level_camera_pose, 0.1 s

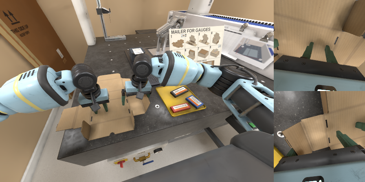R -11 381 295, -15 99 -4, -96 -16 -24, 110. L -180 397 252, 0 100 0, -97 0 -25, 40. Base. Head -14 46. Camera 398, 0 72 70, 100 0 0
R497595324485599496404484476110 L455599313500600500403500475040 B500500500 E500500

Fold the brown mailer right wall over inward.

R494598323492600498403492476110 L455601313500600499403500475040 E499500
